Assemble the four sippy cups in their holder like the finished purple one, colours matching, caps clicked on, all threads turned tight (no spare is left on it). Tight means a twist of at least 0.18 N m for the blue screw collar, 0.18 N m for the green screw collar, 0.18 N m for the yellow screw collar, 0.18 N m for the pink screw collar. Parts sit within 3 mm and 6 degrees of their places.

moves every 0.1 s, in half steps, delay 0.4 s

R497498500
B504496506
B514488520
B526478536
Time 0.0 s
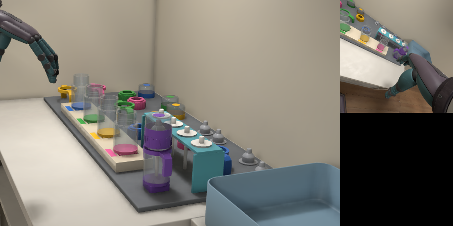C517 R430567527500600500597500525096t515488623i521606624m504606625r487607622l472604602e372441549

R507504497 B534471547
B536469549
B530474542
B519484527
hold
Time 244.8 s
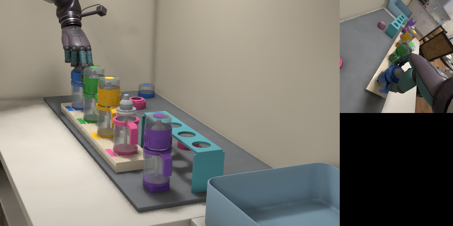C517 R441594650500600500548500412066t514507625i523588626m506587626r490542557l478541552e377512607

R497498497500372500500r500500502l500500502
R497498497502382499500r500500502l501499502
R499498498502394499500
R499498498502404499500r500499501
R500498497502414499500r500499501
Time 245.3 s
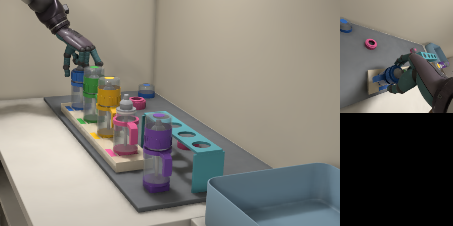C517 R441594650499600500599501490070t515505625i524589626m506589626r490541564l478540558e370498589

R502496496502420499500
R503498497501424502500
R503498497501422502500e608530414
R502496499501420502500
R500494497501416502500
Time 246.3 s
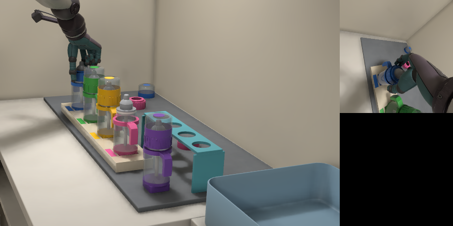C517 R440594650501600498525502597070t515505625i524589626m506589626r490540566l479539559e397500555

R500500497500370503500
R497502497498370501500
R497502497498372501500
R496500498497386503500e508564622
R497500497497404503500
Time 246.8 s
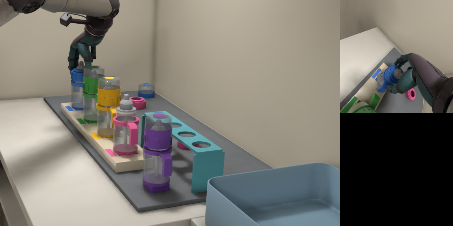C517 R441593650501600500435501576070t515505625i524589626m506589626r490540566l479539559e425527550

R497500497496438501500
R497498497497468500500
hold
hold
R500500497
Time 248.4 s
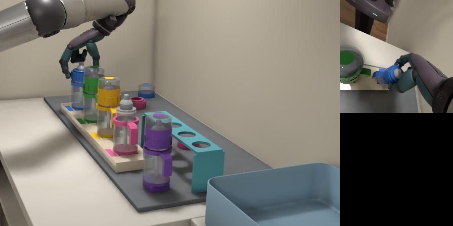C517 R441594650500600500400500493057t515510625i523583626m506581626r490540566l479539559e430543577

R500500497502582499500t500514499i499495499m500492498r500500497l500500498
R500498497502608499500t501519498i499491499m500489498
R500498497502624499500t501517498r500500497l501500497e486440378
R500498497503630500500t501517498i499490499m499488498r500500497
R499498496503632500500r500500497l501501497
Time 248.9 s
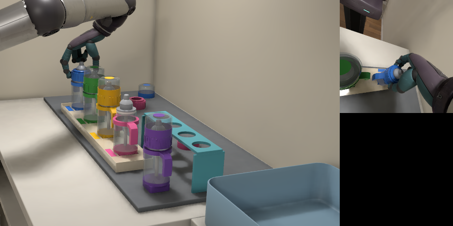C517 R441594650500600499401500511054t515511624i524580625m506579625r490540566l479539559e430542574

R499498496503632500500i499491499r500500497
R497498497503630500500r500500497l500500498
R497500497502630499500t501518498l500500498
R497500497502618499500r500501497l500500498
R497500497502602499500
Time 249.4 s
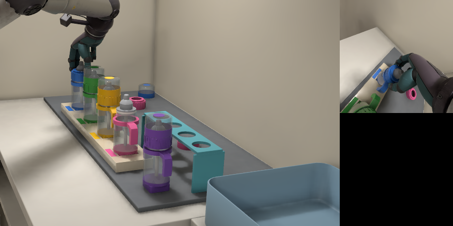C517 R441594650500600499452501588052t515512624i524579625m506578626r490540561l479539555e426528550

R497500497502590499500
R497498497500582500500r499501499l500501499e384452588
R497498497500578500500
R497498497499574498500
R497498497500576497500r500502499l500501499
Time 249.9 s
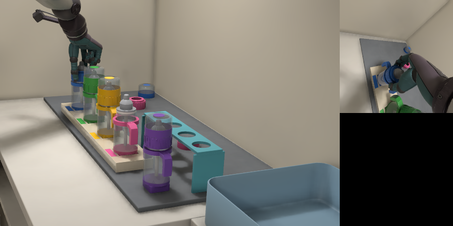C517 R441594650500600500540500592052t514512624i524579625m506578626r490541557l479540552e398501554

R496498498500586497500e443500566
R497498497500596497500
R499498498499608498500
R499496498499618498500
R497498500499626498500
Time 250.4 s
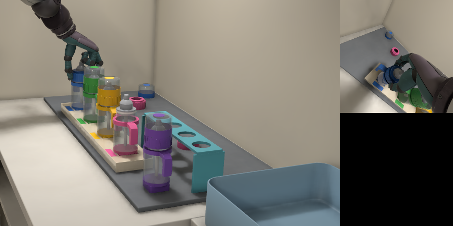C517 R441594650499600500585501553052t514512624i524579625m506578626r490542556l478541551e376494572

R497498500499630498500
R497496500499624498500
R497498500499612498500t504518498i499492499m500489497
R494498499499590498500
R494498499500570500500t509518498
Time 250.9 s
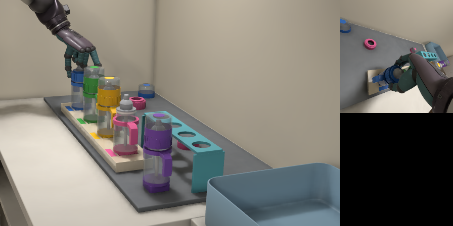C517 R441594650500600501595501468052t514512624i524578625m506578626r490543556l478541551e371498589

R493496498498544501500
R492498496498524501500t511517498m498485496
hold
hold
Rt512517498
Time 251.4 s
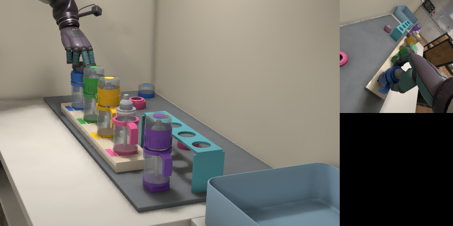C517 R442594651501600500550500413051t510513624i525578625m508580626r490543556l478541551e375510606

R497498500
R497498500501510502500t508517498i497491499m500488497
R497498500501520502500
R498498501501522502500
R500498500500516500500
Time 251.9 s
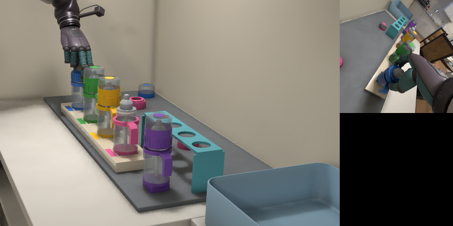C517 R441594650501600499545499411051t514513624i525579625m506579625r490543556l478541551e376512607

Rt511517498
hold
hold
Rt509512499i499494499m499491498
R497498500502500499500t503503500i500498500m500497500
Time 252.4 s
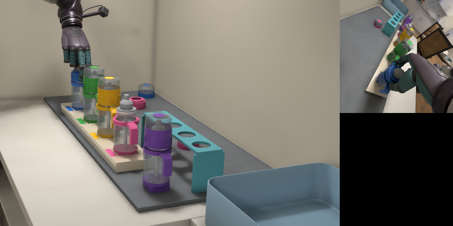C517 R441594650500600499536500407051t512513624i524579625m507579625r490543556l478541551e378514609

Rt500499500i500501500m500501500
R497494500t500497500i500503500m500503500
R499476498t500495500i499505500m500506500
R499452498500504500500t502487500i499514500m500514500r500499502l500499501
R500434500500500500500t503490500m500512499r500498506l500498505
R505432506503496500500t503494500i500507500m499507499r500498504l500499504
R519454523504484499500r500499507l501499506
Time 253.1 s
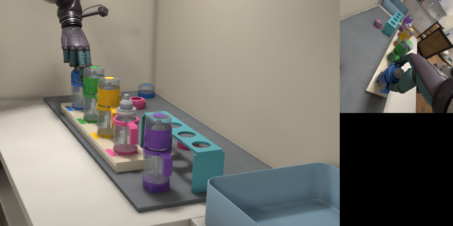C517 R441594650501600500536500407056t512511624i524582625m507582626r490543556l478541551e378513609

R535482544507474497500m500499500r500499505
R546512561509464495500l501499504
R551524567511460494500r500500502l500500502
R551530570512458493500r500500501
R551532570511458491500l500500501
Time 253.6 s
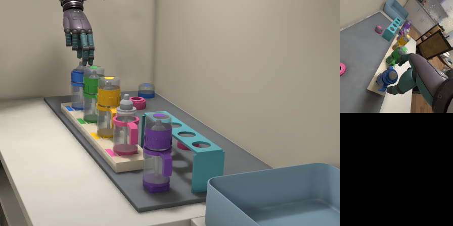C517 R443582653501600502540501408078t515501624i523593626m506594625r490541562l478540556e377512607

R552534571511458491500
R552536571511460491500
R554536570511460488500
R552534568511460488500
R551534570511458488500
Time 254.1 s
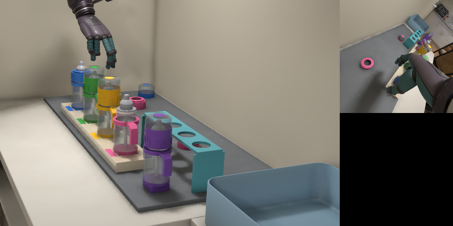C517 R454588669504599510566505425077t515501624i524593626m507593625r490540566l478539559e381518611

R552534571510458487500
R552534571512458486500
R554534570510460484500
R552534568510460484500
R551536570510460484500
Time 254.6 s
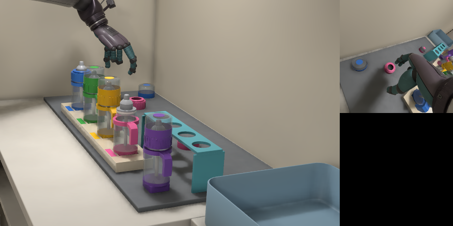C517 R467596686506598519587504450077t515501624i524593626m507593625r490540566l479539560e387526616

R549536568510460484500
R547534565509462485500
R538530551507470487500
R529526536506478488500
R515516519
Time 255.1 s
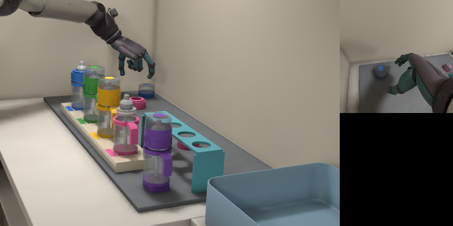C517 R479604703510595528598496480077t515501624i524593626m507593625r490540566l479539560e394539620

R505506506502494496500
hold
hold
hold
hold
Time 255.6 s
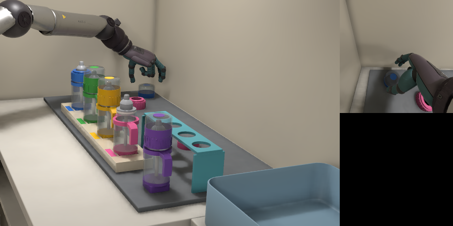C517 R486610713512593534599488498077t515501624i524593626m507593625r490540566l479539560e400553622

R499522496t500505500i500496500m500495500
R501544494
R499556496501500502500t500505500i500496500m500495500
R499546496t500505500i500496500m500495500
R497528497t500505500i500496500m500495500
R499512496i500496500m500495500
Rt500504500i500496500m500495500
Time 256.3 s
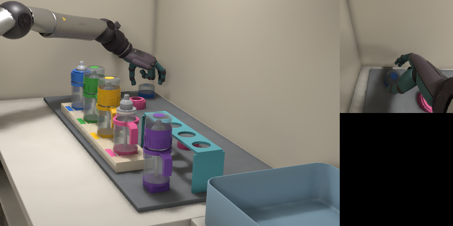C517 R486614713512593534599488498071t515504624i523590626m507589625r490540566l479539560e400554622

Rt500504500i500496500m500495500
Rt500504500i500496500m500495500
R497494497t500504500i500495500m500495500
R494476492499494498500t500499500i500495500m499500500
R489456483499488498500i500495500m500501500
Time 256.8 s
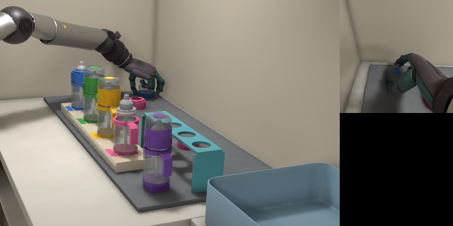C517 R486620713512593534599488498059t515510624i523585626m507583625r490540566l479539560e401557623

R477436462497478500500i500498500m500501500e499396460
R464432442496470501500t501512499i500496499m500494499r500500499l500500499e498370437
R450430428494462502500t502524497i499492499m500489498r500500497l501500497
R443432420493460501500t502532493i499487497m499485496
R441436417496460501500t502529494i499486498r500500497
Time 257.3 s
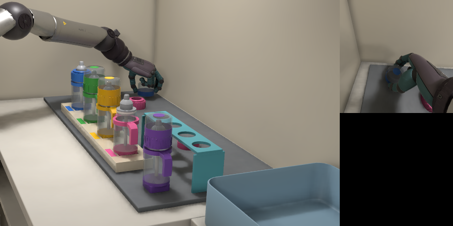C517 R485617712511593534599488502053t515511624i523578626m506579625r490540566l479539560e400552622

R441438417496460501500t502529493i499484497m500484496r500500497l501501497
R442438418497458503500m500484496
R442438418497458503500r500500497
R444438417500458503500r500500497l500500498
R444436417500458503500
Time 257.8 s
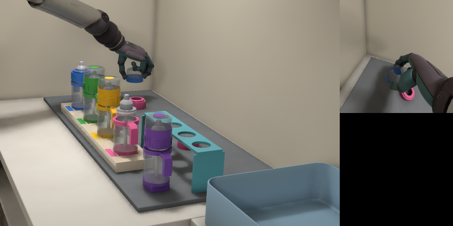C517 R475602697502595532595488528047t515516624i524577625m506577625r490540563l479539557e399523604

R444436417500458503500r500501497l500500498
R444436417501458504500
R442438415504458505500e524500363
R442442415504458505500r499501499l500501499e523510366
R444454414504460505500
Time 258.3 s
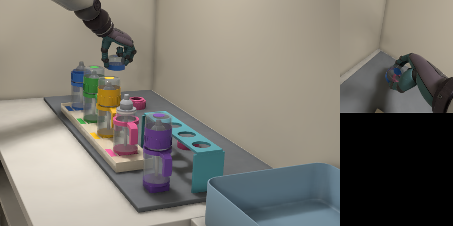C517 R462589678492595530581489557046t515516624i524576625m506576625r490540559l479540553e402508576

R446470417505462506500
R455502431507466505500r500502499l500501499
R468530451507470505500
R483546473
R493544488503490503500
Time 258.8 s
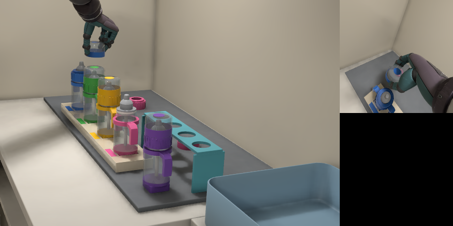C517 R448576660482595526559489580046t515516624i524576625m506576625r490541557l479541552e406506547

R497528497
R499512498
hold
hold
R497500500495500494500
